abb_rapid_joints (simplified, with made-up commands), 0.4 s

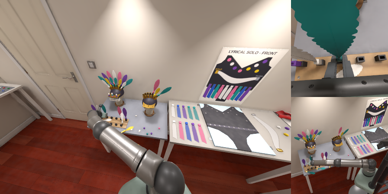R joints -32 87 -30 40 -10 40 77, 800 186 62, 50 -37 -78, -59 -80 0, 12. Torso joints 595. Base. Head -27 40. Camera 8 111 876, 68 -35 -64, -45 -89 0
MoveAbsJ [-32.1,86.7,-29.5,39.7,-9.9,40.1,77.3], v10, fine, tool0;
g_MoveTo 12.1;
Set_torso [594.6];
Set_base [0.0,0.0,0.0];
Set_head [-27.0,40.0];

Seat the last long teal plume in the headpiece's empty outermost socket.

MoveAbsJ [-31.9,78.5,-29.8,46.2,-11.2,43.0,71.4], v200, fine, tool0;
g_MoveTo 0.4;
